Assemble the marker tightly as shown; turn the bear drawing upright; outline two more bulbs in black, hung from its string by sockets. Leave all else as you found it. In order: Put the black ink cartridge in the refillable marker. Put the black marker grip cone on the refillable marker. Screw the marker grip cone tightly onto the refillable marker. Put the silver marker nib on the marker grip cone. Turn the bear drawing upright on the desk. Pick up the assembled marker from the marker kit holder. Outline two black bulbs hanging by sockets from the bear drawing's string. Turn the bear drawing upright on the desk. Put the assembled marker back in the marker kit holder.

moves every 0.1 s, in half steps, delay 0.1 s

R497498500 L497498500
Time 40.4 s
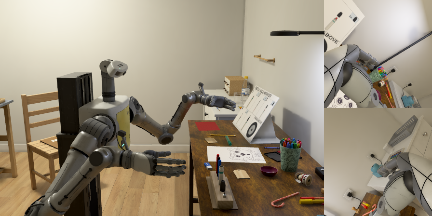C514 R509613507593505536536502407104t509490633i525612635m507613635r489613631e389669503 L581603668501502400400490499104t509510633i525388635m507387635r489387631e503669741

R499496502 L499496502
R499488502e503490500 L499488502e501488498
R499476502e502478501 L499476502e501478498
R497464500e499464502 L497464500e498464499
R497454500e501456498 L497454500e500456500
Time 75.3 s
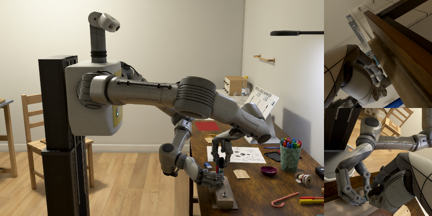C514 R556631538500600499444501583012t516534634i526562635m507563636r489547560e519551462 L554648537598520504498490600011t516466634i526438636m507439635r489442632e525611640

R499500502501586498500t498515495 Lt501462482
R499500502501584498500t498515496 Lt501462483i494519492
R499500502501584498500t498515496 Lt501462483
R499500502501586498500t498515496 Lt501462483
R498500503500584500500t498515495 Lt501462483i497521491
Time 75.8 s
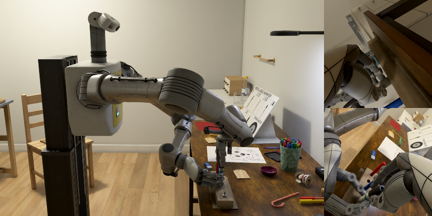C514 R556631538500600499516501599012t516534634i526562635m507563636r489547560e509543452 L554649537598520504498490600011t516466634i525438636m506440635r489442632e525612640

R496500502500564500500t498515495 Lt501462483
R496500502501542498500t498515495 Lt501462483
R497500500500530500500t498515496 Lt500462483i496520491
R498498503500526500500t498515496e519444565 Lt500462483
R498498506500526500500t498515496e511468541 Lt500462483
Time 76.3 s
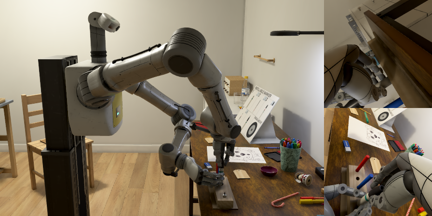C514 R556631538500600500562500579012t516534634i526562635m507563636r489547560e513519466 L554648537598520504498490600011t516467634i527438636m506440635r489442631e525612640

R500498503498528499500t498515495e503494510 Lt501461482i494519492m500510495
R501500498498540499500t498516495e503504500 Lt501461482r500506497
R500500497498562499500t498516495e511502516 Lt501461482i495519491
R497500500498578499500t498515495e519506525 Lt501461482i497520490
R497500500497584498500t498515495e524526518 Lt501462482i497521491
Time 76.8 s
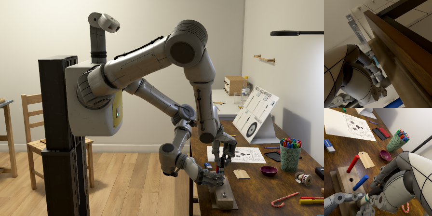C514 R557631538499600501584500554012t516534634i526562635m507563636r489547560e515514471 L555649537598520504498490600011t516467634i524438636m506440635r489443631e526612640

R496502499497578498500t498515495e525542507 Lt500462482i497520491
R494500498496562499500t498515495e522548501 Lt500462482
R496500499497542500500t498515495 Lt500462483i497521491
Rt498515495e510522503 Lt500462483i496520492
R498500503498506499500t498515495 Lt500462483i497520491
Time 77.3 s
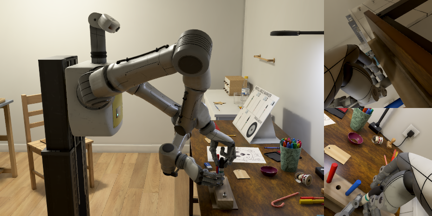C514 R557631538499600500600501497012t516534634i526562635m507563636r489547560e519522473 L554649537598520504498490600011t516467634i525438636m506440635r489442631e526612640

Rt498515495 Lt500462483i498521491
Rt498515496 Lt500462483i496520491
Rt499508498i499497499m500497499 Lt500462483i496520491
R499498502t500500499i500499500m500499500e499510492 Lt500462483
Rt500499500i500501500m500501500e498516486 Lt500462482i495519491
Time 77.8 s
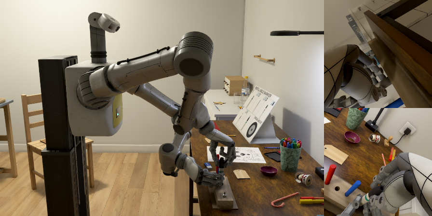C514 R556631538500600499600500495013t516534634i526562635m507563636r489547560e520523473 L554648537598520504498490600011t516467634i527438636m506440635r489442631e526612640

Ri500501500 Lt500462483i498521491
R498500503500488500500i500501500m500502500e492528468 Lt500462483
R498500503500464500500t500499500i500502500 Lt500462483i495519492
R499500502500436500500t499496500i500505500m500505500 Lt500461482i492517492
R499498502500412500500t499493500i500509500m500511499r500498505e455516433 Lt500461482
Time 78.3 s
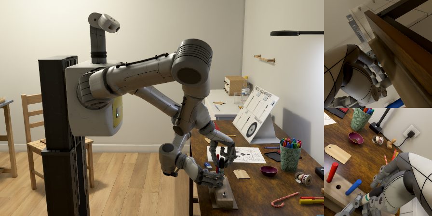C514 R556632538499600499600501505017t515532634i526564636m507565636r489547560e517528467 L554648537598520504498491600011t516467634i530439636m506440635r489442631e526612640

R497498500503396500500t499495500m500509499r500497507 Lt500462482i495519491
R498498499503390500500t500499500m500504500r500497507 Lt500462483i496521491
R499496502503390500500t500502500i499501500r500499506 Lt500462483
R499496504503390500500 Lt500462483
R498496503502390501500m500499500e535468560 Lt500462482i501521490
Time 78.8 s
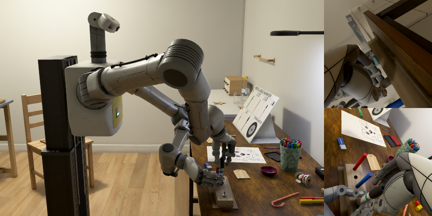C514 R556632538501600499560501580031t515527634i526573636m507574636r489543569e510526458 L554649537598520504498490599011t516467634i520439635m506440635r489442631e526612640

R499496502502390501500r500500501e544494561 Lt500462483i502522490
R497496500500390503500e545530547 Lt499462483
R496498499499390502500e546562535 Lt499462483
R495500496496390502500e548566542 Lt499462483i499520491
R497500498496390502500 Lt499462483i499520491
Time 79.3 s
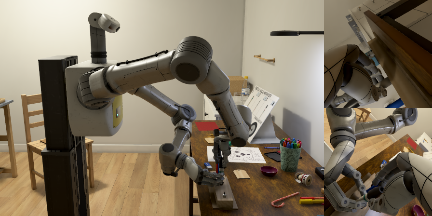C514 R556631539502600501468499595029t515528634i525573636m507573636r489543571e519528469 L554648537598520504498490600011t516467634i523439635m506440635r489442631e526612640

R499498502496390502500 Lt499462483
R498498503496390502500 Lt498462483
R499498502496390502500 Lt498461483i495517493
R499498502497392500500e534500597 Lt499461483i494516494m500509496
R498498503497390500500 Lt499461483i494516493
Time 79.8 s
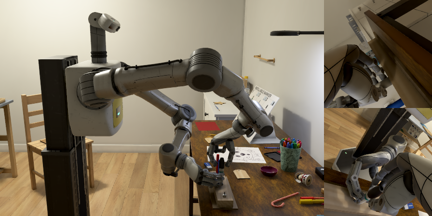C514 R556632538501600502404500527029t515528634i525573636m507573636r489543571e530535486 L554648537598520504498491600011t516467634i528439635m506440635r489442631e526612640

R498496503497390500500 Lt499461483i495518492
R499496502496390499500 Lt499462482
R500496500496390499500 Lt499462483i496519491
R498498499496390499500e501466558 Lt499462483
R500496500497390498500 Lt499462483
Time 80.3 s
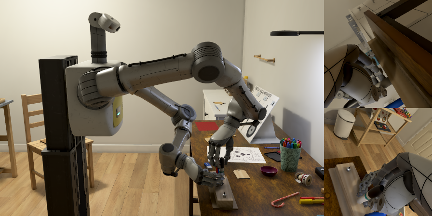C514 R556632538500600502423501436029t515528634i525573636m507573636r489543571e533530504 L554648537598520504498490600011t516467634i526438636m506440635r489442631e526612640

R499496502498390499500 Lt499462483
R499496502498390499500e488456526 Lt499462483
R499496502498390499500 Lt499462483i495519492
R500496500498390499500 Lt499462483
R500496500498390499500 Lt499462483
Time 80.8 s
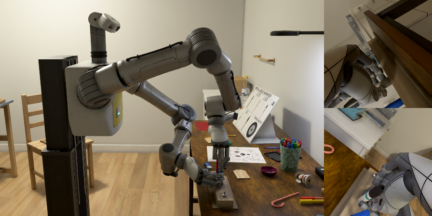C514 R556632538499600501510501400029t515528634i525573636m507573636r489543571e531519511 L554648537598520504498491600011t516467634i527438635m507440635r489442631e526612640

R500496500500390497500e480458487 Lt499462483
R499496502500390497500 Lt499462483
R496496502500390497500e480482434 Lt499462483
R497496500500390500500 Lt499462483i495520491
R498498499500390500500e473502397 Lt499462483
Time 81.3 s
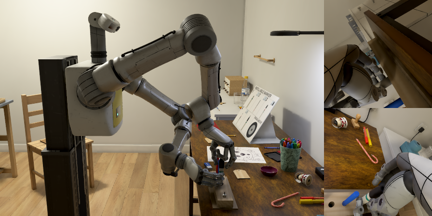C514 R556632538499600500588500452029t515528634i525573636m507573636r489543571e526510504 L554648537598520504498491600011t516467634i526438636m507440635r489442631e526612640

R499496502501402498500e471514390 Lt499462483
R497498500502420497500e471528390 Lt499462483i498521490
R498498499501446498500e478528420 Lt499462483
R498496499501474498500 Lt498462483
Lt498462483i500521491
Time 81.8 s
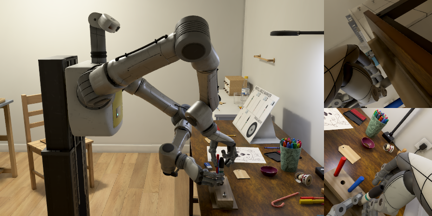C514 R556632538500600499596501526029t515528634i525573636m507573636r489543571e519513480 L555649537598520504498490600011t516467634i521439635m506440635r489442631e526612640

R498498503 Lt498462483
Lt498462483i499520491
Rt501504500i500496500m500496500 Lt498462483i495518492
R498498503t501505500i500495500m500494500 Lt498462483i494517493r500508496
R496498505t501505500i500495500m500494500 Lt498462483m499510495
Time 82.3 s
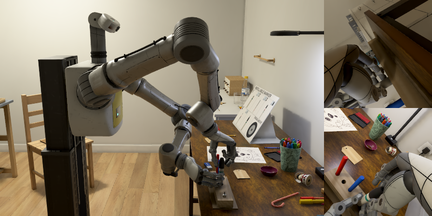C514 R557632538500600499596500529027t515529634i525572636m507573636r489543571e518513478 L554648537598520504498491600011t516467634i528439635m507440635r489442631e526612640

Rt501504500i500494500m500494500 Lt498462483i497520491
Rt500499500i500495500m500494500 Lt498462483r500507497
Ri500494500m500494500 Lt498462483
Ri500494500m500499499 Lt498462483i495519492
Ri500494500 Lt498462483i495518492
